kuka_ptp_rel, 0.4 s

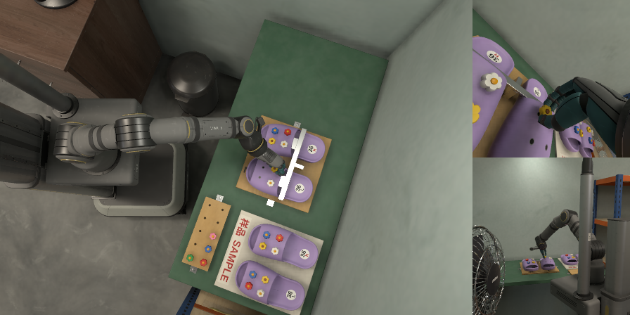R joints 4 47 14 85 -89 45 105, 641 -45 103, 14 -26 -95, 78 -56 27, 17, tips 12 23 104, 18 51 105, 3 52 105. Torso joints 538. Base. Camera 510 -187 1236, 0 15 -99, 100 0 0

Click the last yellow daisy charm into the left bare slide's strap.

PTP_REL {A1 0.00, A2 1.31, A3 -0.57, A4 -0.54, A5 -0.95, A6 -0.97, A7 1.21}
GRIP(1.7)
